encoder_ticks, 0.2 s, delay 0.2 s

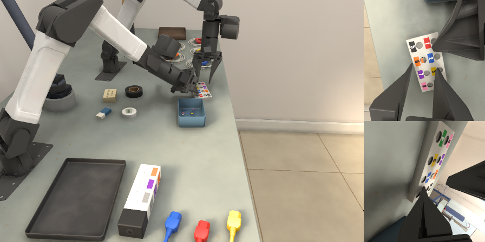R joints 53 36 99 -6 117 81, 433 139 25, 77 28 -57, 30 63 72, 0. L joints 8 31 82 66 80 92, 456 174 56, -1 -18 -98, -100 9 0, 40. Camera 537 -748 495, -14 82 -55, 98 18 2
2656,2459,3177,1982,3379,2973,0,2133,2402,2983,2801,2956,3097,40

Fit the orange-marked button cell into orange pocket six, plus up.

2661,2447,3168,2026,3384,2976,0,2085,2387,2929,2873,2957,3051,40
